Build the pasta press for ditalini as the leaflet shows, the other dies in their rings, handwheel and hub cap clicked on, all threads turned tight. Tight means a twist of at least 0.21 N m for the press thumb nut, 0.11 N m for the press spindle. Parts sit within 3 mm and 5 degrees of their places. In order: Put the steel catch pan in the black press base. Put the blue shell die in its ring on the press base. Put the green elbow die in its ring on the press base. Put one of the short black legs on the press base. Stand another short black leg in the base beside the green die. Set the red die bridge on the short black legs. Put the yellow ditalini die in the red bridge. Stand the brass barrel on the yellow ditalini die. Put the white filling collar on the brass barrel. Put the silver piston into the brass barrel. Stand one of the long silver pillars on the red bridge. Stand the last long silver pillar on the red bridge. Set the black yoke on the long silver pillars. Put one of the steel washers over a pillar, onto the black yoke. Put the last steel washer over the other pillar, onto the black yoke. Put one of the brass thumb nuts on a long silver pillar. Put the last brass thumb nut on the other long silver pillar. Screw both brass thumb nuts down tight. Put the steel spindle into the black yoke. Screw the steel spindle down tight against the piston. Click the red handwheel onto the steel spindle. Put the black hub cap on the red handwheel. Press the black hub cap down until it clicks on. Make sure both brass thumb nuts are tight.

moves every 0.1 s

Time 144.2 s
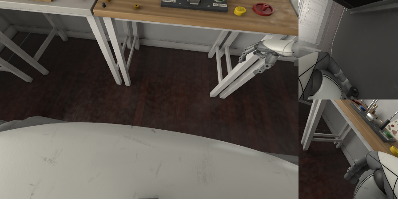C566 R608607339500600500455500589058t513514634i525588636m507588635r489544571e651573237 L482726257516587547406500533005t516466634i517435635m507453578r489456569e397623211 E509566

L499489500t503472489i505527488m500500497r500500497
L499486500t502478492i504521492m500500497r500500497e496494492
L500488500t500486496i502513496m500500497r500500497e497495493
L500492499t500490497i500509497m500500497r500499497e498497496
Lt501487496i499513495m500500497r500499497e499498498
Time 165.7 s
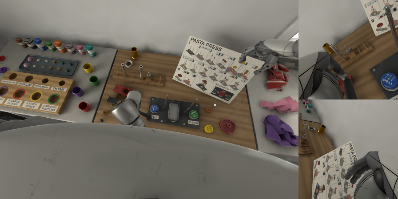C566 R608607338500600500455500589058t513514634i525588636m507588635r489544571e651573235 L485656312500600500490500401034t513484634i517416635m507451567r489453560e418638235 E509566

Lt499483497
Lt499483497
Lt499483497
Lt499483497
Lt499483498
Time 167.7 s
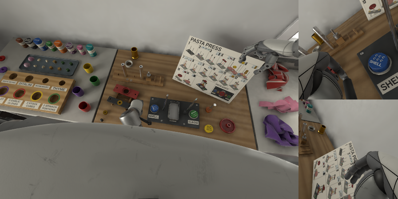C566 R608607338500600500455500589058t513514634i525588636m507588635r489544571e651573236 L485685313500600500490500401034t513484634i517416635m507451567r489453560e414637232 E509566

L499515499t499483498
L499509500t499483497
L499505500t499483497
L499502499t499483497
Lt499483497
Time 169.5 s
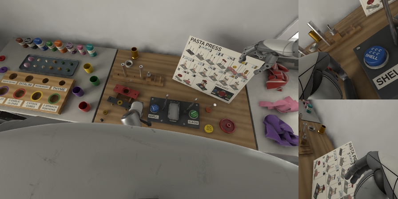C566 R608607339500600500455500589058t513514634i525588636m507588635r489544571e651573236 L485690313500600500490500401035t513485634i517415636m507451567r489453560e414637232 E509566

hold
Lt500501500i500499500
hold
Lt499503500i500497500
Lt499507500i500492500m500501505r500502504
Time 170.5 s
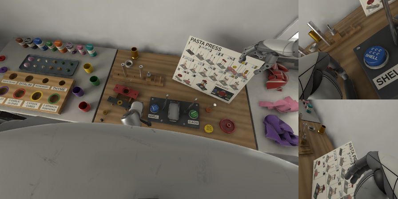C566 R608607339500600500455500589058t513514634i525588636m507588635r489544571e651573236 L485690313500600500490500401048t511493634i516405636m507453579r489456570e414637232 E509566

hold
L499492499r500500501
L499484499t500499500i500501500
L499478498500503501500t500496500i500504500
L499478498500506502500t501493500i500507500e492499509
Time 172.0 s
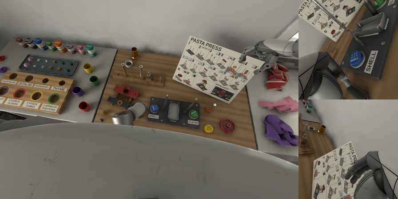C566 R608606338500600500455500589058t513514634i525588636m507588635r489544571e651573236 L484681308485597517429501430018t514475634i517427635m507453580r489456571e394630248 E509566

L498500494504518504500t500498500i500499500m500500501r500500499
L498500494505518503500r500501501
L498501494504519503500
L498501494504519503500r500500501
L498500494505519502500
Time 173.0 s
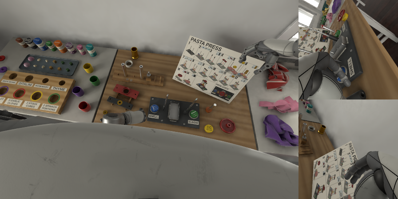C566 R608606338500600500455500589058t513514634i525588636m507588635r489544571e651573236 L483682304497590543400501492019t515474634i517424635m507453581r489457571e378616266 E509566

L497500495506518500500
L497501494505517500500
L497500496504513500500
L498500498502508500500
L499500498
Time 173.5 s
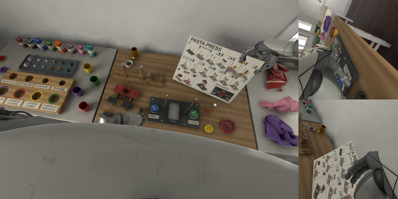C566 R608606338500600500455500589058t513514634i525588636m507588635r489544571e651573236 L483682302508587550401500515019t515474634i517424635m507453581r489457571e374610273 E509566

L499500498500501500500
hold
hold
L501505504500499500500
L501511508
L501515509500499499500
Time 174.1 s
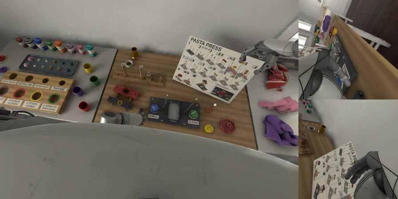C566 R608606338500600500455500589058t513514634i525588636m507588635r489544571e651573236 L483684304507587550401500515019t515474634i517424635m507453581r489457571e375611273 E509566

L501515508500499499500
L500512506
L500508504t500498500i499501500
L500505502t501495500i500505500
L500503501
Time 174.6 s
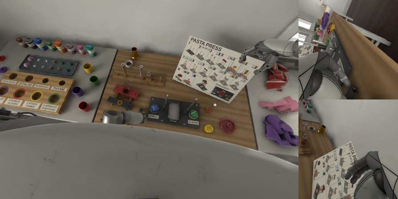C566 R608606338500600500455500589058t513514634i525588636m507588635r489544571e651573236 L484690307507587550401500514016t515472634i516426635m507453581r489457571e377614273 E509566

Lt500496500i500505500
Lt500497500i500505500
Lt500497500i500505500
Lt500497500i500505500
Lt501496500i501506500
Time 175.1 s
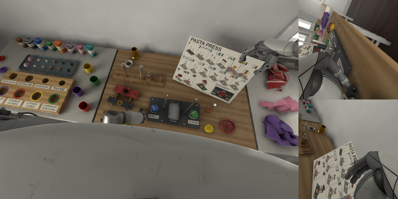C566 R608606338500600500455500589058t513514634i525588636m507588635r489544571e651573236 L484691307507587550401500514008t516467634i516433636m507453581r489457571e377614273 E509566

Lt500496499i501505498m500500499
Lt501487496i502513495m500500497r500500497
L499497499t502479493i503520492m500500496
L499494499t502478492i503520492r500500497
L499489499t502478492i504521492m500500497r500500497
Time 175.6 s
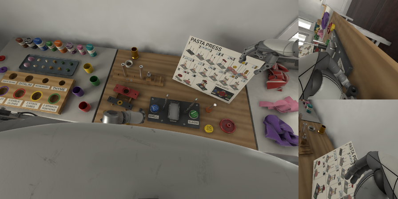C566 R608606338500600500455500589058t513514634i525588636m507588635r489544571e651573236 L484689307507587550401500514005t516466634i517435635m507453577r489457569e377613273 E509566

L499486499t502478492m500500497r500500497
L499487500t502479493m500500497r500500497
L499491500t502479493m500500497r500499497
L500495500t502479493m500500497r500499497
Lt502479493m500500497r500499497
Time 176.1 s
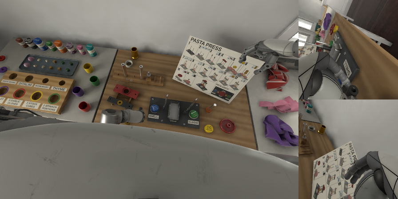C566 R608606338500600500455500589058t513514634i525588636m507588635r489544571e651573236 L484684307507587550401500514005t516465634i518435635m507453572r489456564e375611275 E509566

Lt502479493m500500497r500499497
Lt502479493m500500497
L499498499t502479493m500499498r500499499
L499490499t502479493m500499498r500498499
L500480500t503479493
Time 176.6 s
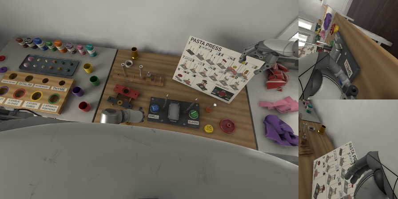C566 R608606338500600500455500589058t513514634i525588636m507588635r489544571e651573236 L484683307507587550401500514006t516465634i518435635m507452568r489454561e375611276 E509566

L504469502496500500500t503479493
L509462506491499501500t503479493
L515461511486498502500e510477557
L520463513482498502500e517473565
L522464514481499502500e521469564
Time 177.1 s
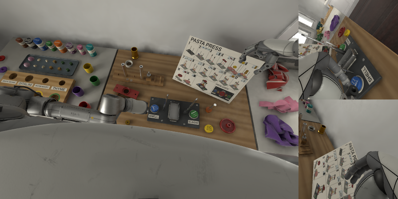C566 R608606338500600500455500589058t513514634i525588636m507588635r489544571e651573236 L490665311505594533401501511006t516465634i518435635m507452568r489453560e378600298 E509566

L521464513480499502500
L520464512480498502500
L519465512480498502500
L518466513480498502500
L518467513480498502500
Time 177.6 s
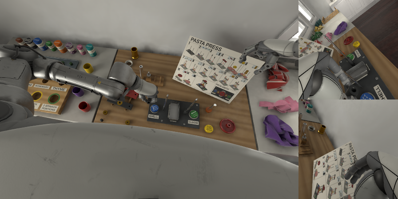C566 R608606338500600500455500589058t513514634i525588636m507588635r489544571e651573235 L500647316500600498400500509006t516465634i518435635m507452568r489453560e389581324 E509566

L518468512480498501500
L517469511480498501500
L516471510480498501500
L516473509480498501500
L515475507480497501500
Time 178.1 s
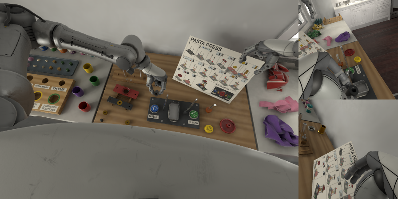C566 R608606338500600500455500589058t513514634i525588636m507588635r489544571e651573235 L509632320498592462400500505006t516465634i518435635m507452568r489453560e401561338 E509566

L515476505480497500500
L514479502480498500500
L513482500480498500500
L512486499480498500500
L511490497480498500500t505479493
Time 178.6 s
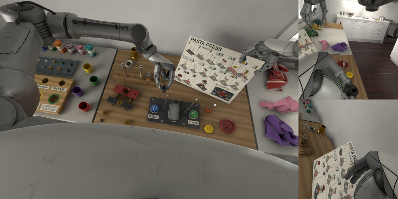C566 R608606338500600500455500589058t513514634i525588636m507588635r489544571e651573235 L517621321500573431400500501006t516465634i518435635m507452568r489453560e409564341 E509566

L510495495481499500500
L508499494482498500500
L506500495487498500500t505479493
L503500497492499500500t505479493
L500500498496500500500t505479493
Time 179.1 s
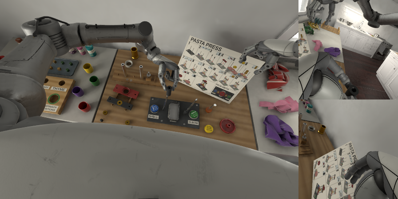C566 R608606338500600500455500589058t513514634i525588636m507588635r489544571e651573235 L522619318502551414400500498006t516465634i518435635m507452568r489453560e414574339 E509566

Lt506479493
Lt506478493
Lt506478493
Lt506479493
L499500499501500501500t506479492
L500501499502500503500t506479492
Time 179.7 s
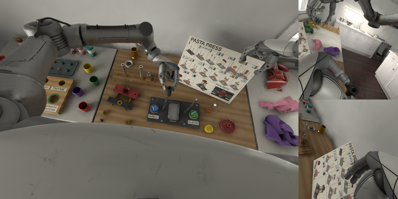C566 R608606338500600500455500589058t513514634i525588636m507588635r489544571e651573235 L522619318501551414400499498005t516465634i518434635m507452568r489453560e414574339 E509566

L500502499503500504500t506479492
L500503499504500505500t506479492e506487506
L499506499505500504500t506479493
L499508499505500502500t506479493
L499508498504500500500t506479493
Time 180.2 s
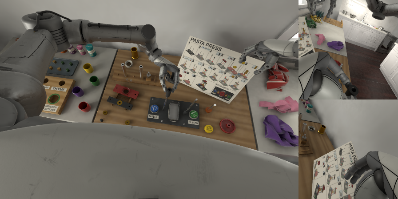C566 R608607338500600500455500589058t513514634i525588636m507588635r489544571e651573235 L522623318497557418400493498005t516465634i518434635m507452568r489453560e416570342 E509566

L499507499504500500500t507479493
L498505499503500500500t507479492
L499503499502500500500t507479492
Lt507479493
Lt507479493
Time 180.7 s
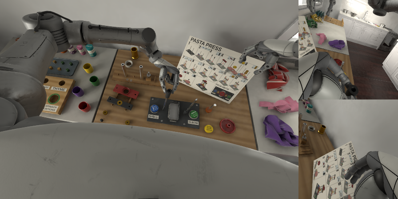C566 R608607338500600500455500589058t513514634i525588636m507588635r489544571e651573235 L522626318497560420400493498005t516465634i518434635m507452568r489453560e416570342 E509566

L498499499t507479493
Lt507479493
Lt507479492
Lt507479492
L499501498503500500500t508479493
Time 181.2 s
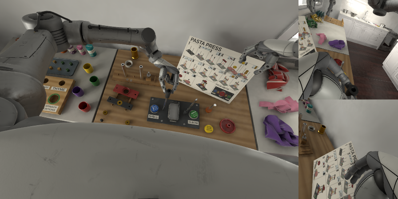C566 R608607338500600500455500589058t513514634i525588636m507588635r489544571e651573235 L522626318497560420400493498005t516465634i518434635m507452568r489453560e416570341 E509566

L499504497508501500500t508479493
L499507497512501500500t508479493
L499510496516501500500t508479493
L499512496518501500500t508479492
L498513497518501500500t508479492e504480506
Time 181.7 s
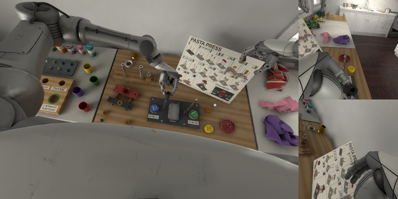C566 R608607338500600500455500589058t513514634i525588636m507588635r489544571e651573235 L522632318496578438400493498005t516465634i518434635m507452568r489453560e416564343 E509566

L498513496518501501500t508479492e506480506
L499513495518501501500t508479493e505487504
L499516495515501500500t509479493
L499523496510501499500t509479493
L499530497506501500500t509478492i502521492
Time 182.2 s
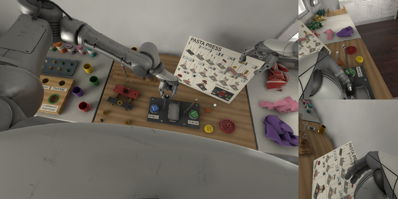C566 R608607338500600500455500589058t513514634i525588636m507588635r489544571e651573235 L522642317494591460400493498006t516465634i518435635m507452568r489453560e418561344 E509566

L499535498t509478492
L499537498t509478492
L499537498t509478492
L498537498t509478492
L498537498t509478492
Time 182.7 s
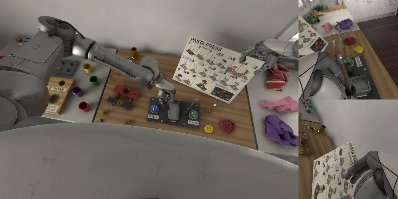C566 R608607338500600500455500589058t513514634i525588636m507588635r489544571e651573235 L522662317494592461400493499006t516465634i517434635m507452568r489453560e420574341 E509566

L499536499t509478492e509521494
L499534499t509478492e510518495
L499528499t509478492e508515495
L499520498t509478492e506512496
L499513498t509478492e504508497
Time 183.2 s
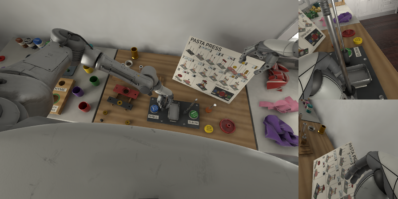C566 R608607338500600500455500589058t513514634i525588636m507588635r489544571e651573235 L522676317494592461400493498006t516465634i517435635m507452568r489453560e424583339 E509566

L499507499t510478492
L499503499t510478492
Lt510478492
Lt510478492
Lt510478492
Lt510478492
Lt505489497i501511497
Lt500501500i500501500
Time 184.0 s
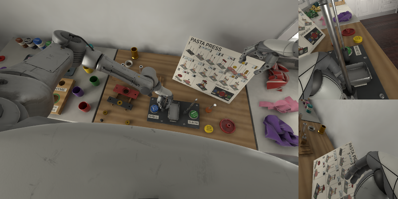C566 R608607338500600500455500589058t513514634i525588636m507588635r489544571e651573235 L522678317494592461400493498006t516465634i517434635m507452568r489453560e425584338 E509566

Li500499500
hold
Lt500500499i500499500
hold
Lt499504500i500495500m500500501r500500501
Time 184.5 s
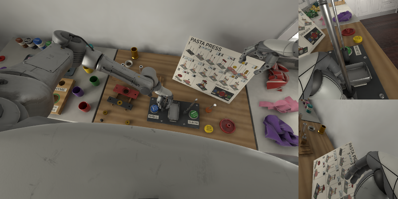C566 R608607338500600500455500589058t513514634i525588636m507588635r489544571e651573235 L522678317494592461400492498010t516468633i517432636m507452568r489453560e425584338 E509566

Lt499507500i500492499m500500502r500502505
Lt499506501i499494500m500501508
Lt499503501m500502508r500501506
L499497500m499501508r500501506
L499493501t500499500m499500505r500501505
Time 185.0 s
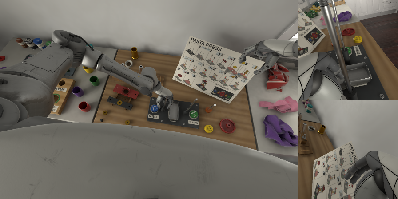C566 R608607338500600500455500589058t513514634i525588636m507588635r489544571e651573235 L522677318494592461400492498018t514474635i516425636m507454577r489455569e425584338 E509566

L500487504r500502504
L500481507m500499502r500501502
L500477508
L501476508
L500480508
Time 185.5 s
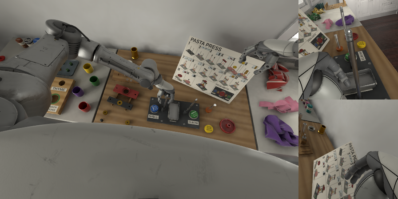C566 R608607338500600500455500589058t513514634i525588636m507588635r489544571e651573235 L523667322494592461400493498018t515473634i516425636m507453580r489457571e424577341 E509566

L500486505
L500492501
hold
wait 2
Lt500502500i500498500m500500501
L499499499t498510502i501488502m499499515
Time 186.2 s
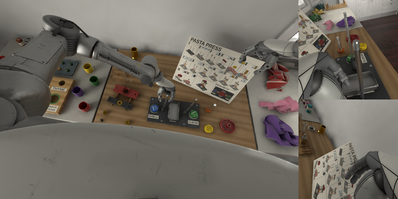C566 R608607338500600500455500589058t513514634i525588636m507588635r489544571e651573235 L523664323494592461400492498020t514474634i516423636m507453581r489457571e424574342 E509566

Lt496523502i503476502m498486538
Lt495531499i507470499m498454550
Lt496526497i505478498m499442538
Li506487497m502456516
Lm502474502
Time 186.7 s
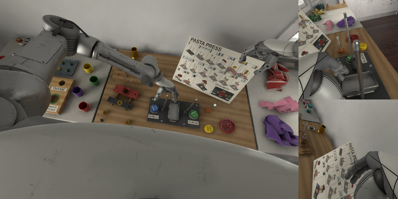C566 R608607338500600500455500589058t513514634i525588636m507588635r489544571e651573235 L523664323494592461400492498099t509509633i524391636m506396636r489457571e424574342 E509566

hold
Lt500499500m501499500
L495500500500498500500t501495500i501499499m500508500
L491501502501496500500t501492500i501503499m500512500
L482502505503491499500t502490500i500505499m500512500
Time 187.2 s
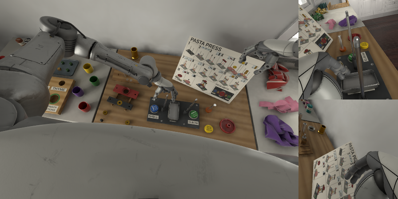C566 R608607338500600500455500589058t513514634i525588636m507588635r489544571e650573235 L521664324495592462400492494090t510503634i526395637m507399635r489457571e421575341 E509566

L472504509505487499500t502490500i500506499m500505500
L465506511506484500500t501494500i500507499m500505500
L464507512506482500500t501494500i500504500m500504500
L464507512506481500500i500504500
L464507512507481501500i500501500m500501500
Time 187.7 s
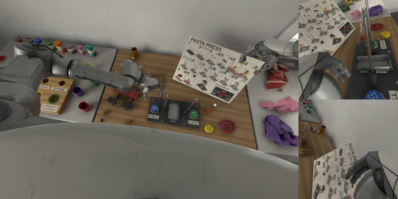C566 R608606338500600500455500589058t513514634i525588636m507588635r489544571e651573235 L504668332506596472407495462072t512493634i525403636m507406635r489457571e398586327 E509566

L464507512507482502500t500492500i500504500m500503500r500500499
L464507513506482502500t500499500i500501500m501500500r499500500
L464507513506482502500t500499500m500501500r500500501
L464508513506482503500t499503500i500501500m500499500r500500501e478514467
L464508513506481504500e482512469
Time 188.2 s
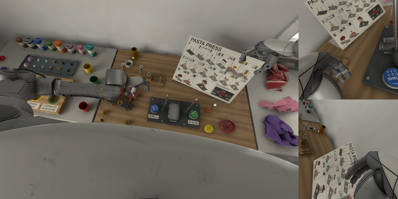C566 R608606338500600500455500589058t513514634i525588636m507588635r489544571e651573235 L485672340509599485425497434068t512490634i525405636m507407635r489457572e382595307 E509566

L464507513506481504500e485512470
L465507513506482504500e488512472
L465508513506482504500e491511475
L466508513505482505500e494510478
L467507513504482505500e496510481
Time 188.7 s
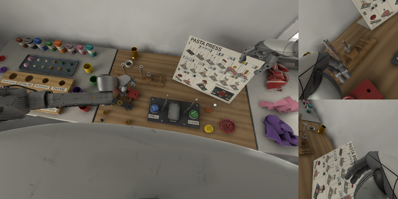C566 R608606338500600500455500589058t513514634i525588636m507588635r489544571e651573236 L467676348504600497452499412069t512491634i525406636m507407635r489457572e375601293 E509566

L473506510503486504500e498508486
L482504507503490503500e500505492
L490502503502494502500e502503496
Le502502499
hold
hold
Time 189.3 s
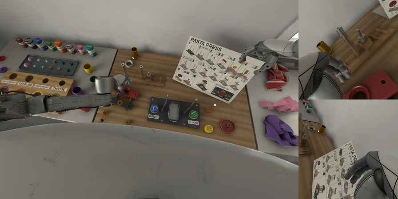C566 R608607338500600500455500589058t513514634i525588636m507588635r489544571e651573236 L460677350501600500464500407069t512491634i525406636m507407635r489457572e374603288 E509566

L500500500
L500506500
L500513500500501501500
L500518500
L500520501
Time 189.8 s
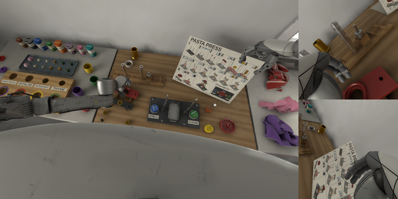C566 R608607338500600500455500589058t513514634i525588636m507588635r489544571e651573236 L460683351499600500463500407069t512491634i525406636m507407635r489457572e376605288 E509566

L499517500
L499512499t500498500i500501500m500502500
L499507499t501494500i500505500m500505500
L500503499
Lt501495500i500505500m500505500
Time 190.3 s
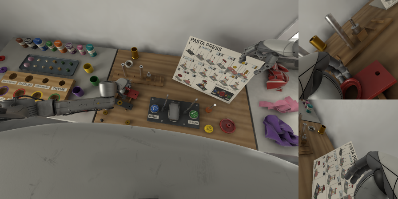C566 R608607338500600500455500589058t513514634i525588636m507588635r489544571e651573236 L460689351500600500463500407059t513486634i525410636m507411635r489457572e378609286 E509566

Lt501496500i500505500m500505500
Lt501496500i500505500m500505500
Lt500501500i500505500m500501500
Lt500494500i500503500m500503499r500500499
L499500499t501479497i499509499m500510498r500500497
Lt503466493i499514498m500515496
Lt503464491i499517497m499517495r500500497
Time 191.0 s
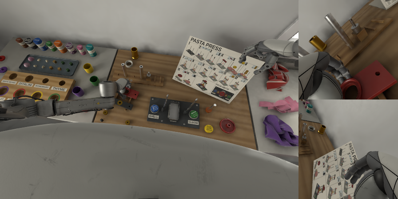C566 R608607338500600500455500589058t513514634i525588636m507588635r489544571e651573236 L460689351500600500463500407052t513484634i526415636m507415635r489457569e378609286 E509566

Lt503463490i498519496m499519495r500500497
Lt503464490r500500497
Lt503464490r500500497
Lt503463490r500499497
Lt503463490r500499497
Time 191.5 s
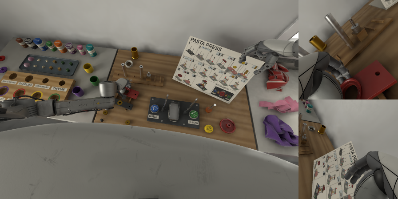C566 R608607338500600500455500589058t513514634i525588636m507588635r489544571e651573236 L460689351499600500463500407052t513483634i525415635m507415635r489456565e378609286 E509566

R499500498t500499500m500501500 L500498499t503463490i499518497r500499497
R498505494500501500500 L500491499t503463490r500499497
R496513489500502500500 L500481499500501500500t503463490
R493525480500504500500 L503470498500504500500t503463490r500499499
R491536472500505500500 L508463496500508500500t503463490r500498499e490478517
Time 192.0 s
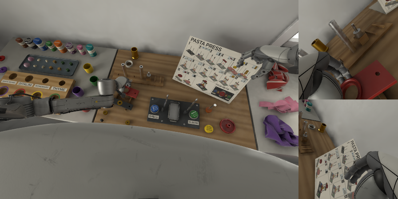C566 R607613334500600500458500591059t512513634i525588636m507589635r489544571e650576230 L461682351499600500461500408052t513483634i526415635m507415635r489455561e376605287 E509566

R491542468500506500500 L516464494500513500500t503463490e493477522
R493545468500507500500 L521468493500517500500t503463490e496477525
R497547469500508500500 L523471492500519500500t503463490e499477526
R499547469500508499500 L523472492500520500500t503463490
R499547469500507499500 L522471492499520499500t503463490
